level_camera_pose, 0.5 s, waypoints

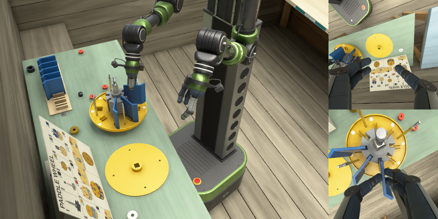R -146 1027 1158, -10 99 12, 2 -12 99, 1, tips 0 -9 144, 12 9 146, -12 9 146. L 60 838 834, -35 94 0, 0 0 -100, 52, tips 0 35 145, 12 -34 146, -12 -34 147. Base. Camera 1230, 0 71 70, 100 1 0
R464757539490599512502488599001t500500500i500500500m500500500 L515710458465594500500500400052t500500500i500500500m500500500 B500500500

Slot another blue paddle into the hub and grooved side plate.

R463767539490599512502488599000t500518492i500483492m500482490
